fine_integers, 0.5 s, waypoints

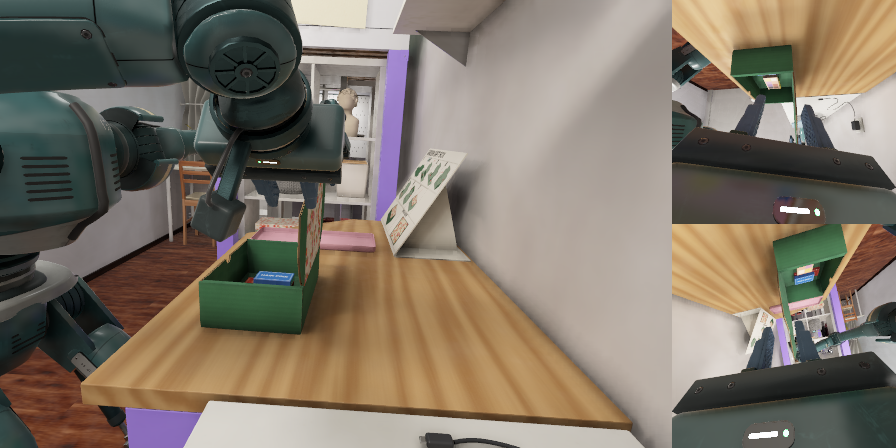R 529 -144 224, -11 82 -57, -99 -13 0, 30. L 456 281 191, 5 -70 -71, 98 -12 19, 51. Base. Camera 648 -514 285, -18 96 -23, 98 20 5
52931,-14419,22407,-17610,15416,9223,2999,45595,28080,19103,18908,15531,-5749,5092,0,0,0

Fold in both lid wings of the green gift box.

53003,-14379,22395,-17657,15376,9251,2999,52255,27881,17083,15548,17201,-7927,5092,15,5,-6
